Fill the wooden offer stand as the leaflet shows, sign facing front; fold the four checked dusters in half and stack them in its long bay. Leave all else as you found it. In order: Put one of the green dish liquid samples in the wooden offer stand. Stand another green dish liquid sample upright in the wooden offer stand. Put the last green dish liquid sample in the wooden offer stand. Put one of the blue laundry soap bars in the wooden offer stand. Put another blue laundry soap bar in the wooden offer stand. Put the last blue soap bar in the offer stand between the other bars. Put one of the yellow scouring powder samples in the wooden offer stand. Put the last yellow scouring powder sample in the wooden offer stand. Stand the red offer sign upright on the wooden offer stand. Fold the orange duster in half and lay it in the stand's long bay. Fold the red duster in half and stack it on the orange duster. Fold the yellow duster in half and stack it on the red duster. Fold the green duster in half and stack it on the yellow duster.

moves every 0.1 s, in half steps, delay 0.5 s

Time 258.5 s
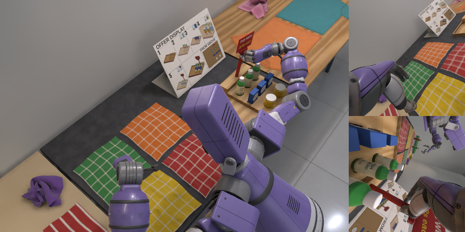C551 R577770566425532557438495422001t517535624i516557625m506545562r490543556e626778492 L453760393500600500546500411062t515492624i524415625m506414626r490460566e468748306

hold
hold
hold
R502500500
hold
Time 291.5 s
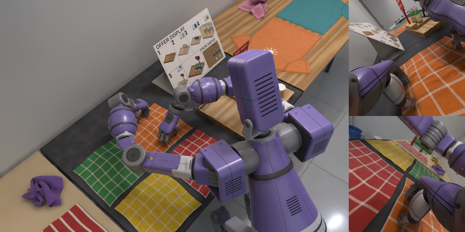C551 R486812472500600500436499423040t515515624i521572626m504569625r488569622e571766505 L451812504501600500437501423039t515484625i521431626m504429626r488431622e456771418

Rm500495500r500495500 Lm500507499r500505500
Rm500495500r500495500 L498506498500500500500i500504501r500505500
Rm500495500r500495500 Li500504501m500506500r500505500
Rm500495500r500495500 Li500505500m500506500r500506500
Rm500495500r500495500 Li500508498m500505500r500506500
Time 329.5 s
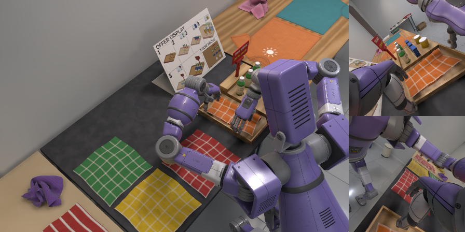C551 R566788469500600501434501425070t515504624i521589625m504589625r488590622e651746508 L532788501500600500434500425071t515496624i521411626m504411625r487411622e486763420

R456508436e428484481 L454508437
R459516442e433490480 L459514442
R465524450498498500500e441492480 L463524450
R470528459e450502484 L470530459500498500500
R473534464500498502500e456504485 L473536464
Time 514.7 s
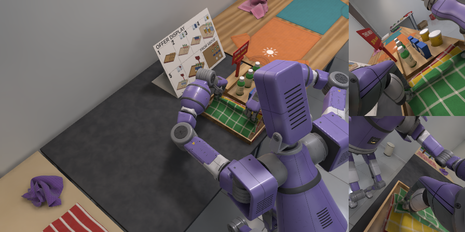C551 R583800491500600500434500424000t515544625i521557625m502551627r487548622e668763503 L546798525500600500434500424000t516470623i520456623m504458623r488453621e502769442

R505502505 L505502505
hold
hold
hold
Ri500493498m501505500r501505500
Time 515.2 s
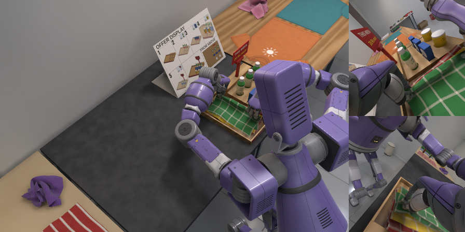C551 R587801495500600500435500424000t515544625i521557625m502551627r487548622e671764502 L550800529500600500434500425000t516470623i520456623m504458623r488453621e506769445

hold
Rm501505500
Rm501505500r500505500
Ri499491497m501505500
Ri499491497m501505500r500504500
Ri499491497m501505499r500504500
Ri499491497r500504499
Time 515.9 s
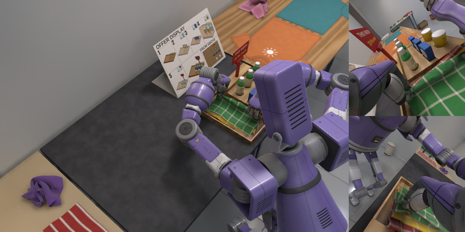C551 R587801496500600500434500424000t515546624i521558625m502554627r488550622e671764502 L550800529500600500434500424000t516470623i520456623m504458623r488453621e507769446

Rm500500498r500505500
Ri499491497r500505500
Ri499491498r500505501
hold
Ri499491498
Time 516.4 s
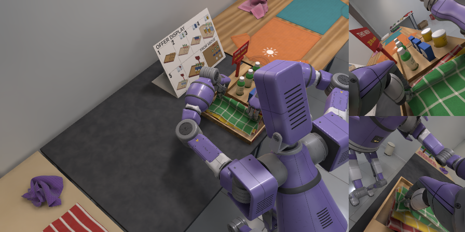C551 R587801496500600500434500424000t514552622i522562626m504564627r488558622e671764502 L550800529500600500434500425000t516470623i520456623m504458623r488453621e507769446

hold
hold
R500498500500500502500 L500498500
R500496500497500504500 L498496500
R498492498495500505500 L496492497e495490497
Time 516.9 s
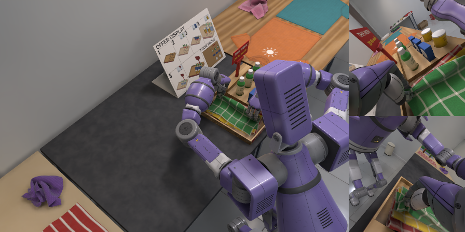C551 R587801496500600500434500424000t513554621i522564627m504565626r488565622e671764502 L550800529500600500434500425000t516470623i520456623m504458623r488453621e507769446

R498488498493500507500 L497488495
R498484498490500508500 L495484495
R496482497490500508500 L495484493
R495482495490500508500 L493482493
R495482495488500510500 L492482490
R495480493488500510500e507496497 L488480487
R492478490488500510500 L488480487
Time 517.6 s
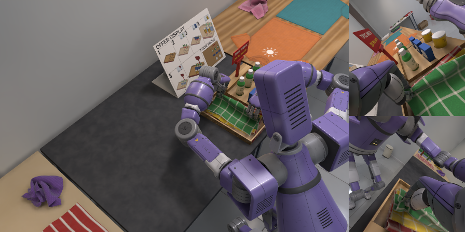C551 R587799495496600496435494425000t513554621i522564627m504565626r488565622e672764502 L549798529500600500434500424000t516470623i520456623m504458623r488453621e506767446

R488478487488500510500 L487478485
R488478487488500510500 L485478483
R489478485488500510500 L484478480
R489478485490500510500 L483478482
R487478485490500510500 L481478482
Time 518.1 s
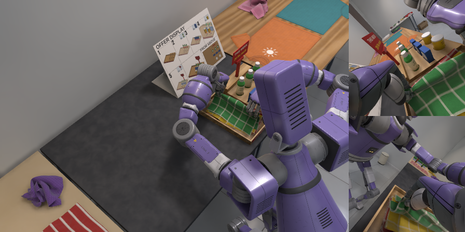C551 R585794493487598485436480426000t513554621i522564627m504565626r488565622e673764501 L547793526500600500434500425000t516470623i520456623m504458623r488453621e504766444

R485478485488500510500 L482478480
R482480480490500510500 L479480475
R480482478492500509500 L477482475e480486479
R477482473493500507500 L475484472
R475484472493500507500 L474486470
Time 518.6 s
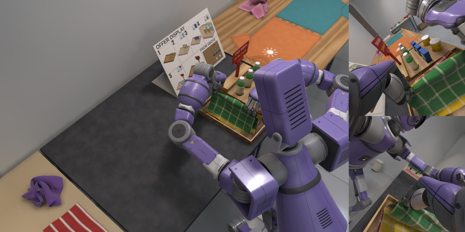C551 R582788489479595476438468429000t513554621i522564627m504565626r488565622e673765501 L543787522500600500434500424000t516470623i520456623m504458623r488453621e500764441

R475486472493500507500 L472488470
R474486470493500505500 L472486470
R472488468495500503500e482494509 L472490468
R472492468497500504500 L470492467
R470496467 L468496467
